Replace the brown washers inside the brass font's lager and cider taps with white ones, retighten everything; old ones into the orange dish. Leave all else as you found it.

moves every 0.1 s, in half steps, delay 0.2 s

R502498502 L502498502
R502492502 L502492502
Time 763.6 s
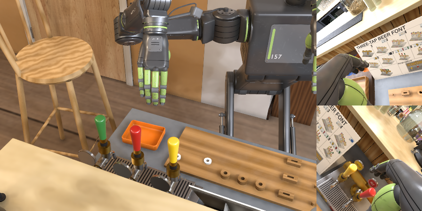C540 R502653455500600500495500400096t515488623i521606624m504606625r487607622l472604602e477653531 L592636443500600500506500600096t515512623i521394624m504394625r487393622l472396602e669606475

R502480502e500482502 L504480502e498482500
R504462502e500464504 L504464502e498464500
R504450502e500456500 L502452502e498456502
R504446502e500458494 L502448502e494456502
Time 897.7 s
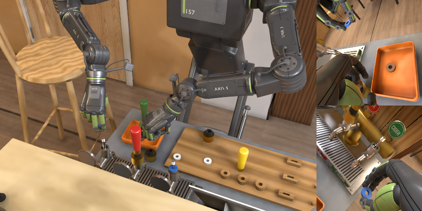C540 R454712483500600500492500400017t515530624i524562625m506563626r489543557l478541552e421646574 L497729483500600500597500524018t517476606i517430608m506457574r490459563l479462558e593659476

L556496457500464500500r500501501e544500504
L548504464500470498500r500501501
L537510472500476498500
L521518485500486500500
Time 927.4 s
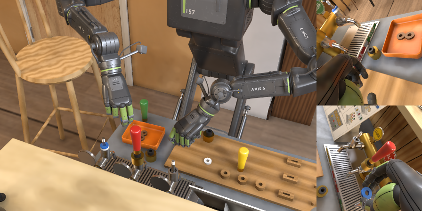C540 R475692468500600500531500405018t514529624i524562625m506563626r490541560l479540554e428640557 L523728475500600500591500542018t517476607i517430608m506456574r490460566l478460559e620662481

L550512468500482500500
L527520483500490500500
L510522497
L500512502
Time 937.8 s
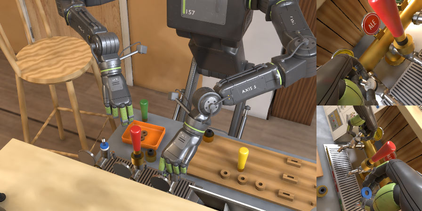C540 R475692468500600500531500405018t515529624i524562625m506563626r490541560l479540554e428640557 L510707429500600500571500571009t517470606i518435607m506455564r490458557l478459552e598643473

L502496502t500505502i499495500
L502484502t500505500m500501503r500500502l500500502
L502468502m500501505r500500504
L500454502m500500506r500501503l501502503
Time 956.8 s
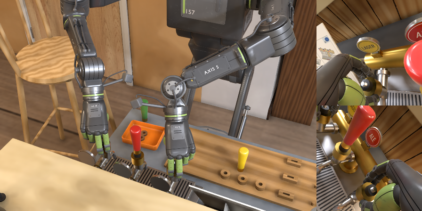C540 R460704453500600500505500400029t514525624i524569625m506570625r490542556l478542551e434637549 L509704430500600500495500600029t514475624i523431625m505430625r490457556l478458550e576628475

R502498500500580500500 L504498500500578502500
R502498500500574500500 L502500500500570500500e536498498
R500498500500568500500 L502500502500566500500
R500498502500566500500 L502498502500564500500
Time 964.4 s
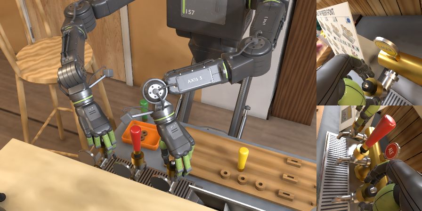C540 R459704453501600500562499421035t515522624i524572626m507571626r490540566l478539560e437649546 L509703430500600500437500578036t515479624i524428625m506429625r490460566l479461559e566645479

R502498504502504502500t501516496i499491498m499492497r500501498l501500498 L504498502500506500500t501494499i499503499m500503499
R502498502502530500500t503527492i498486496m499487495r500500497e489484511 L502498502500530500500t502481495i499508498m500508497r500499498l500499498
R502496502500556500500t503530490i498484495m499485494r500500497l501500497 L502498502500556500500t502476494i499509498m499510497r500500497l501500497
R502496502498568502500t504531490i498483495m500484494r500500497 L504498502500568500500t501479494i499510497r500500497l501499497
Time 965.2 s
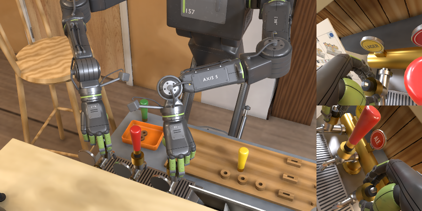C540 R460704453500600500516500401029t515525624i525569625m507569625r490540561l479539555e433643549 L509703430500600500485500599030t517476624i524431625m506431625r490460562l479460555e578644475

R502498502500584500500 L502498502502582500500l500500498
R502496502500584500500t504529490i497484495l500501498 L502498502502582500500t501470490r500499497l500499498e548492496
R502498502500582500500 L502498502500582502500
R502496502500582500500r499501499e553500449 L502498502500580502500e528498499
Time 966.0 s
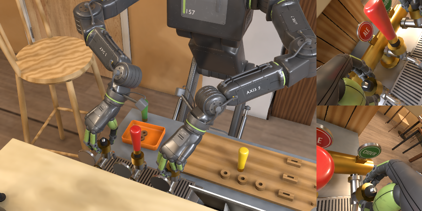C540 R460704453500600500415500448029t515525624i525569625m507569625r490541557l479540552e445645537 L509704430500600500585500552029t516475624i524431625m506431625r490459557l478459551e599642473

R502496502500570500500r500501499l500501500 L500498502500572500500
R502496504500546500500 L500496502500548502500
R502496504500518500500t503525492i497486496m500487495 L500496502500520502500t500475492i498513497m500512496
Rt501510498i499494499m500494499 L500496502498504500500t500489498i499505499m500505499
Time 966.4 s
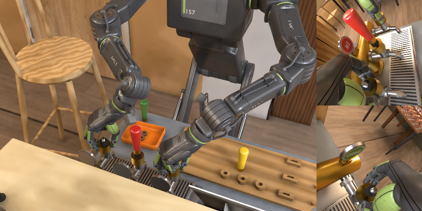C540 R460704453500600500400500492029t515525624i525569625m506569625r490542556l478541551e459647528 L509704430500600501600500509029t516475624i524431625m506431625r490457556l478458551e594648473

R502496502500498500500t500499500i500501500m500501500r500499500l500499500 Lt500501500i500499500m500499500
Rt499497500i500502500m500503500 Lt500503500i500497500m500497500
Rt499495500i500504500m500504500 L502498502t500504500i500496500m500495500
Rt499495500i500504500m500505500r500498502l501499503 Li500496500
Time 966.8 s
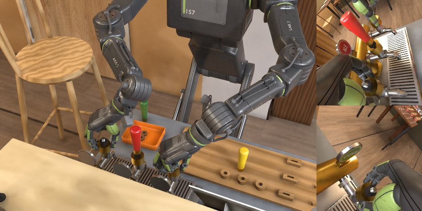C540 R460704453500600500400500500033t516523624i525571626m506571626r490542556l478541551e462647527 L509704430499600500600501500033t516477625i524429626m506430625r490457556l478458551e592649474

Rt500497500i499503499m500503499r500499506 Lt500503500i500498500m500498500r500501501l500500501
Ri499501499m500500499r500499505l501499506 Lt499501500r500500503l500501504
R498498504i499499500 L500498504r500501504l501503504
Rr500501504l500499504 Lr500503505l500501504
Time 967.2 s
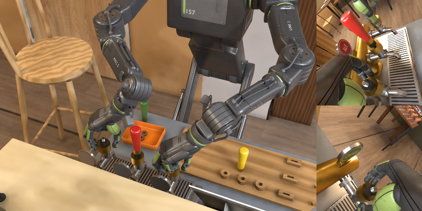C540 R460704453500600500400500500041t515519624i524575626m506576626r490540559l478540553e462647527 L510704429499600500600501501040t516481625i524426626m506426625r490457556l478458551e592649474

Rl500500502 L498498506r500502506l500500503
Rr500500503l500500502 Ll500500503
Lr500499503
Rr500499501 Lr500500502l500500502
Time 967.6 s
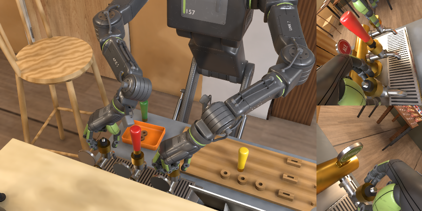C540 R460704453500600500400500500040t515519624i523574626m506575625r490541564l478539559e462647527 L509704430500600500600500501040t515481625i524426626m506426625r490460563l478460556e592649474

Ll501500501
R500498504500488500500e492494502 L500496504500488500500l501500501
R500498504500460500500 L500496502500460498500
R498496504500438500500 L500496502500438500500e530470496
R498498504500430500500 L498498506500430500500
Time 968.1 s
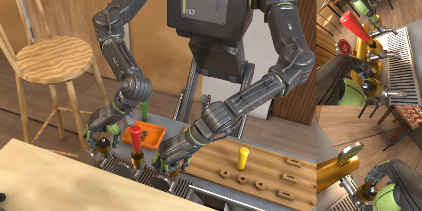C540 R460704453500600500400500496040t515519624i523574626m506575625r490540566l478539560e461647527 L509704430500600500600500504040t515481625i524426626m506426625r490460566l479460559e593649474

R500498504500432500500 L498498506500432500500e510476499
R500500504500432498500e450492540 L498498504500432500500e500506500
R500498502500428498500 L500498502502426500500
R500496502500420500500 L500498500500418500500
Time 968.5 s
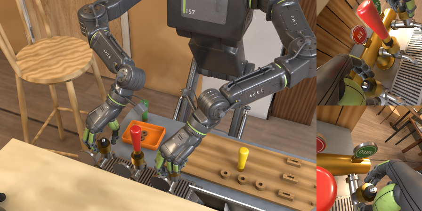C540 R460704453499600500414500449040t515519624i523574626m506575625r490540566l478539560e448646536 L509704430500600500586500550040t515481625i524426626m506426625r490460566l479460559e599643473

R500498504498418500500 L500496500498416500500
R498498504498418498500e466498536 L500496502500416500500
R500498504500418498500e477488525 L500496502500416500500
R498496502500422500500 L500496502500420498500
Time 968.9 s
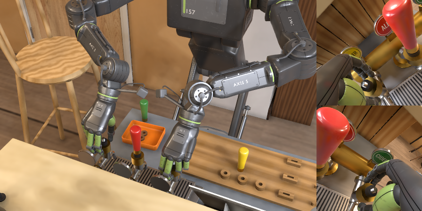C540 R460704453499600500457500410040t515519624i523574626m506575625r490540566l478539560e437645545 L509704430500600500544500590040t515481625i524426626m506426625r490460566l479460559e594644473

R500496500498428500500 L500498500500426498500
R502498500500430498500 L502500502500430500500
R502498502500428500500 L502498502500430500500e425502520
R502498502500426500500 L502498502500428500500
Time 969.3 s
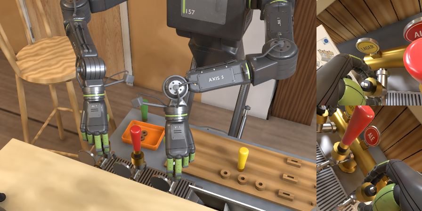C540 R459704453500600500508500400040t515519624i523574626m506575625r490540566l478539560e433644550 L509703430500600500492500600040t515481625i524426626m506426625r490460566l479460559e580645474

R502496502498438500500t500505500i500494500m500495500 L502496502500438498500t500494500i499506500m500505500
R504498502498466500500 L502498502500468498500
R504498504i500494500m500495500 L504498502t500495500i500506500m500505500
Rt500499500i500498500m501500500 L504498504500500500500i500502499m500502499
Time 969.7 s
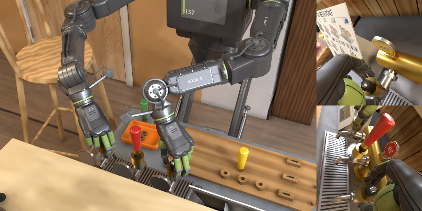C540 R459704453500600500561500421038t515520624i523573626m506573625r490540566l478539560e437649546 L509703430500600500438500579038t515480625i524427626m506427625r490460566l479460559e565646479

R502498504500512500500t501509498i499494498m500496498l500500499 L504498504500512500500t501486496i499508498m500507497r500500498l500500499
R502498502502540500500t502522495i499489497m500490497r500500497l500500497 L502498502500540500500t502474492i498513497m500512496r500500497l500500497
R502498502502564502500t503531490i498484495m499485495l501500497e479470521 L502498502500564502500t502469489i498517495m499515494
R502496502500570502500r500500497 L504498502500570502500t500478493i498512497m499511496r500500497l501500498
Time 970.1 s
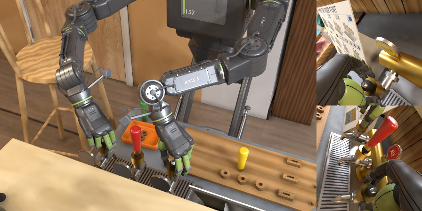C540 R460704453501600500562499421033t515522624i524569626m506571625r490540566l478539559e437650546 L509704430500600500438500578032t516476625i524430625m506429625r490460565l479460559e564646479

R502498502498568500500t504530490i498483495m499484495r500500497l501501498e492480508 L504498502500570500500t500480494r500500497l501499498e565490481
R500498502500570500500t504529490l500500498 L504498502500568500500t500475492i498513496m500512496l501499498
R500498502500576500500r500500497l500500498 L504498502502574500500t501472490i498515495m500514495r500500497l500500498
R502498502500582500500i497483495r500500497l500500498 L504498502502580500500t501471490i498516496l500500498
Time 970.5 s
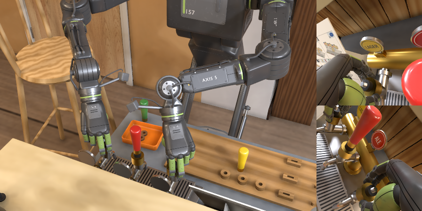C540 R460704453500600500518500402029t514525624i524569625m506570625r491540562l479540556e433644550 L509704430500600500483500599030t517475624i524431625m505430625r490460562l479460555e579645475

R502496502500584500500 L502498500500584502500r500499497l500500498e558496495
R502496500500584500500r499501498l500501498 L502498500500584502500t500471490i498516496l500499498e546486496
R500498500500584500500 L504498502500582502500
R500496502500578500500 L502498500500576502500r499499499l500499499
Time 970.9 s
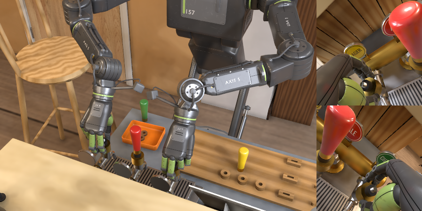C540 R460704453500600500460500408029t515525624i525569625m505569625r491540559l479540553e436642545 L509704430500600500541500591029t516475624i524431625m505430625r490460558l479460553e593644473

R502496502500572500500t504530489m501486494r500501499l500501499 L502498498500570502500
R502498502500570500500e558502455 L500498498500570500500
R502498502500570500500t504529490r500501499l500501499 L500498498500570500500r500499499
R502496500500570502500 L500498498500570502500
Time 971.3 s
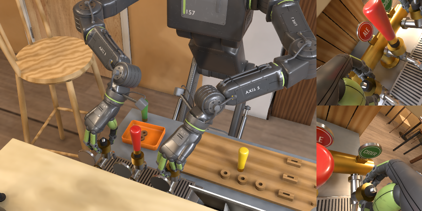C540 R460704453500600500415500447029t515525624i525568625m505569625r490541557l478541552e447644536 L509704430500600500584500554029t516475624i524431625m505430625r490458557l478458551e599644473

R502496502500562500500 L500496500500564502500
R502498502500536500500t504528490r500502499 L498496500500538502500
Rt503519495i498489497m500491497r500501500 Lt500480494i499510497m501509497
Rt501504499i499498499m500498499r500499500 Lt500495499i500502499m500502499
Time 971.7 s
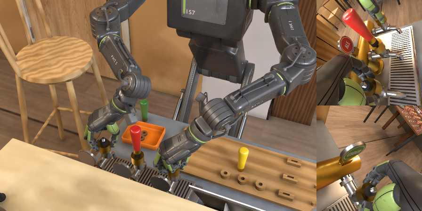C540 R460704453500600500400500495029t515525624i525568625m506569625r490542556l478542551e460645527 L510704430500600500600500505029t516475624i524431625m505430625r490458556l478458551e593650474

R500496502500488500500t500498500i500502500m500501500 L498496500500490500500t500501500i500498500m500498500
R500496502500462500500t500496500i500503500m500503500 L498496500500462500500t500503500i500496500m499496500e520484497
R500498502500438500500t500494500i500505500m500505500r500500501l500499501 L500498502500438500500t500504500i500495500m499495500
R500498504500430500500t500495500i499504500m500505500r500499502l500498504 L500498504500430500500m500497500
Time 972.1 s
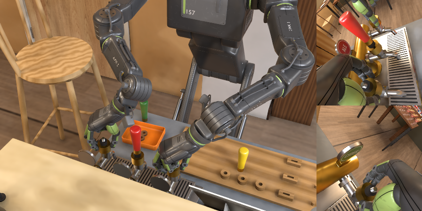C540 R460704453500600500400500499031t515524624i525570625m506571625r490542556l478542551e461646527 L509704430500600500600500501032t516477624i524431625m506430625r490458556l478458551e593650474

R498498504500430498500t500498500i499502500m500502500r500499506l500499503e442490539 L500498504500430500500m501500500r500501502l500501501
R498498504500432498500i499500500m500499500r500499504l501499505 L498496504500432500500t499501500r500503503l500501504e498502500
R498498504500428500500 L498498504502426500500t499500500m501500500r500501506l500501503
R500498502498422500500r500500504l500500503 L500500502502418500500r500501504l501501505
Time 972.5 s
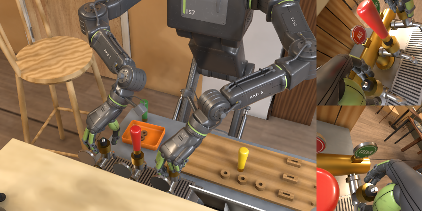C540 R460704453500600500414500450042t515518624i524575625m506576625r490540559l478540554e448644535 L509704430500600500587500549040t516481624i524426625m505426625r490458557l478459551e599643473

R500498502498418498500r500501504l500500502 L500496500498416500500
R500498504500418498500e466490536 L500496500498416500500r500500502l501501504
R500498504500418498500r500500502 L500498502500416500500r500500502
R500496502500422500500l500499501 L500498502500420498500r500500502
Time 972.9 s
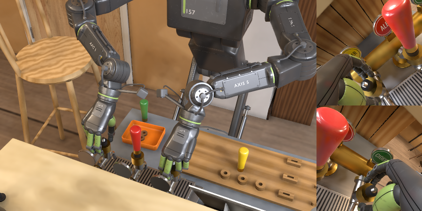C540 R460704453500600500456500410041t515519624i524574625m506574625r490540564l478540558e437643545 L509704430500600500545500589041t515481624i524426625m506426625r490460562l479460557e594645473

R500498502500428500500 L500498502500428498500r500500502l500500501
R500498502500432498500 L502498502500432500500r500500502e431504515
R500498502500432500500l501500500 L504498502500430500500
R504498502498430500500 L502496500500430500500
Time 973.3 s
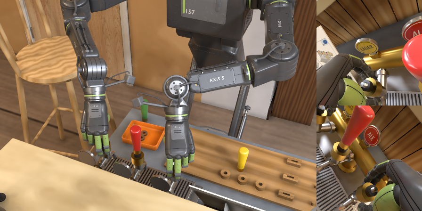C540 R460704453500600500513500401041t515519624i524574625m506574625r490540566l478539559e433643549 L509703430500600500488500599041t515481624i524426625m506426625r490460565l479461559e581646474

R504498502498432500500t500505500i500495500m500495500 L502498502500436500500t500495500i500505500m500504500
R504498502500458500500 L502498504500460498500
R504496502500484500500i500495500m500495500 L502498502t500495500i500505500m500504500
Rt500499500m500499500 Lt499496500i499500500m500499500
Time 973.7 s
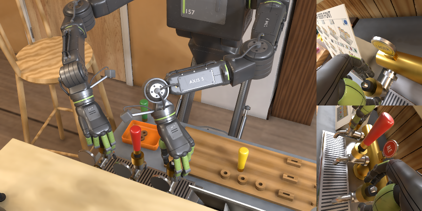C540 R459704453500600500559500419038t515520624i524573625m506573625r490540566l479539559e437649546 L509703430499600500440500580039t515480624i524427625m506427625r490460566l479461560e566648479

Rt501511498i499495499m500495498r500500499l500500499 Lt500499500i499500500m500501500
Rt502523494i498490497m500489496r500500497l500500497 Lt501488497i499506499m500506498r500500499l500500499
Rt503531490i498485496m499485494 Lt502477493i499513497m499512496r500500497l500500497
Rt502526492i498487496m499487495r500500497l501500497 Lt502470489i498516495m499516494l501500497
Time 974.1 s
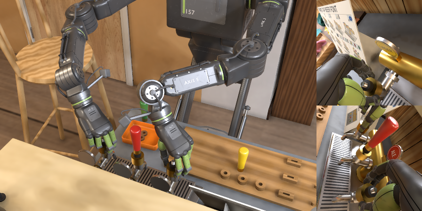C540 R460704453501600500565500424032t515522624i524569626m506570626r490540566l479539559e438649545 L509703430500600500435500576033t515476625i524429625m506427625r490460566l479461560e563648480

Rt502519494i499490497m500490496r500500497 L504498502r500500497
R500496502t502519495r500500497l501501498 Li498516496m500516495r500500497l501499498
Rr500500497l500500498 Ll500500498
R500496502t501519495r500500497l500500498 Lr500500497l500500498
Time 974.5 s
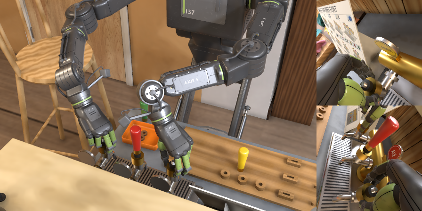C540 R460704453500600500565500424030t515525624i524569625m506570625r491540562l479539555e438649545 L509704430500600500436501577029t516474624i524431625m506429625r490460563l479461557e563648480

Rt501522493i498489497m499488496l500500498 Lt502471489l500500498
Rt502525492i498487497m499486495r499501498l500501498 Lr500499497l500499498
Rt502528490i498486496m499485494
R500496502500516502500l500501499e494488506 L504498502500516502500l500499498
R500496500500546502500r500501499l500501499 L504498502500546502500r500499498e549494478
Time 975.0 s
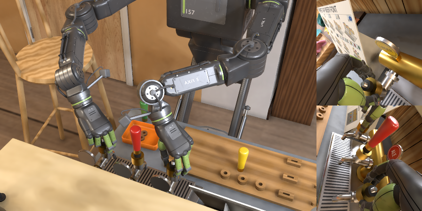C540 R459704453500600500565500424030t515525624i524569625m506570625r490540558l479540552e438649545 L509704430500600500436501576029t516474624i524431625m507429625r490460559l479460553e563648480

R500496500500568500500t502527491 L504498502500566500500
R500496500498572500500 L504498502502568500500
R500498500498568500500m500485495r500502499e494482506 L502498502502566500500r499498499l500499499e563492483
R500498502500568500500e502502496 L502498502500568500500
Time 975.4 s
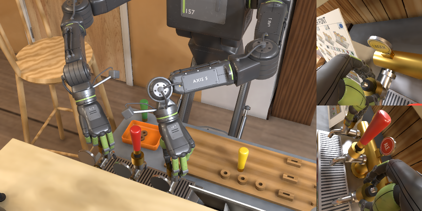C540 R460704453500600501540500408029t515525624i524569625m506570625r490541557l478541551e434645548 L509704430500600499460501592029t516474624i524431625m506430625r490459556l478459552e573647476

R500498502502574502500 L502500502500576502500
R500498500500582502500 L502500500502582502500
R500498500500584502500t500520494i498490497m500489496l500501500 L502500500500582500500
R498498500500584500500t500519495i498491498m500490497 L502500502500582500500e548490498
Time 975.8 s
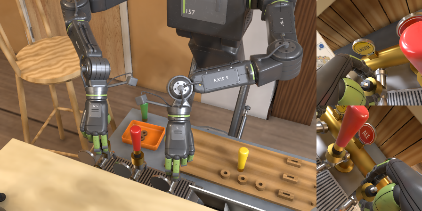C540 R460704453500600501488501401029t515525624i524569625m506570625r490543556l478541551e434643548 L509704430500600500512500599029t517475624i524431625m506430625r490457556l478458551e587645473

R498498502500582500500 L502500502502584500500t500470490m499514495
R498496502500578500500t501521494 L502500500500578502500
R500498502500574500500t501523493i499490497m499489496 L502498500500572502500
R500498502500570502500t501521494i499491498m499490497 L502498500500572502500
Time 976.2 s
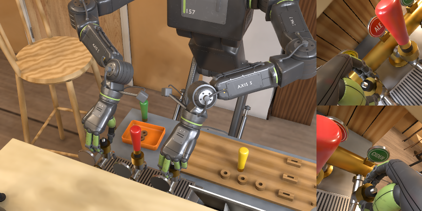C540 R460704453500600500432500426030t515524624i524568625m507570625r490543556l478542551e442643540 L509704430501600500568499573029t516475624i524432625m506430625r490457556l478458551e597644473

R500496504500572502500t501520495 L500498500500572502500
R500496504500572500500i499492498 L500498500500572500500
R500498504500558500500m500490496 L500498500500560500500t500471490i498514496
R500498504500530500500 L498498502500532502500
